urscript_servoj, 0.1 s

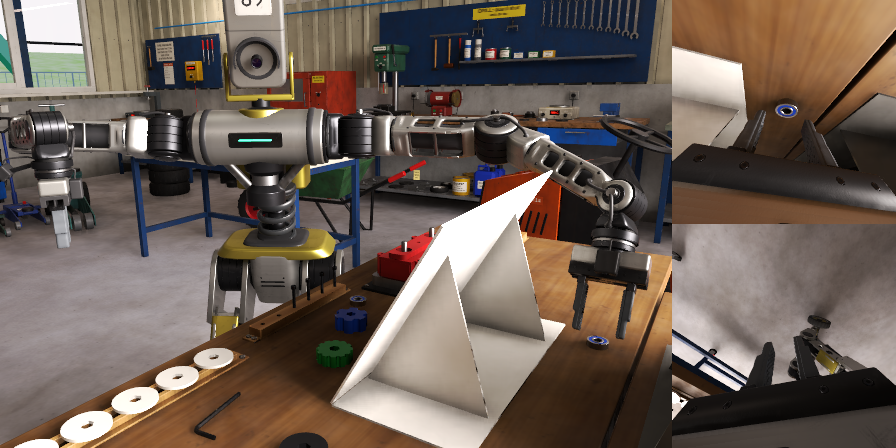R joints 110 82 -101 126 -83 95 -73, 330 -330 132, 1 0 -100, -89 -45 -1, 28. L joints 96 75 -122 47 -41 61 -73, 460 615 33, 43 -24 -87, 49 87 0, 52. Torso joints 380. Base. Camera 1294 287 412, -96 -9 -25, -9 100 -2
servoj([1.9224, 1.4334, -1.7697, 2.1939, -1.4457, 1.6573, -1.2801]) # right
rq_move(191) # right
servoj([1.6816, 1.3109, -2.1240, 0.8222, -0.7167, 1.0596, -1.2717]) # left
rq_move(135) # left
set_torso([0.380])
set_base([0.000, 0.000, 0.0000])

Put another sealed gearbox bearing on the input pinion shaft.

servoj([1.6303, 1.2983, -2.1153, 0.8032, -0.6764, 1.0380, -1.3022]) # left
